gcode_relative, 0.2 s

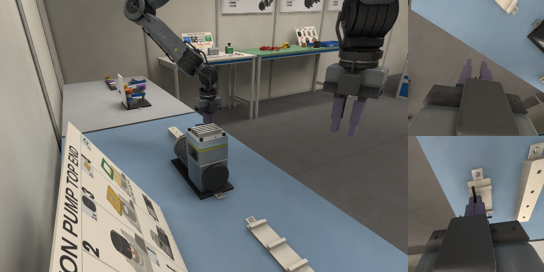R 130 -223 35, 1 -1 -100, 93 -37 1, 5. L 301 296 222, 0 0 -100, 0 -100 0, 22. Base. Camera 854 408 434, -67 -61 -42, -66 75 -3

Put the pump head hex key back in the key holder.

T1 G91 G1 X-0.1 Y0.7 Z-8.0 A-0.1 B0.0 C-0.5 S0.0
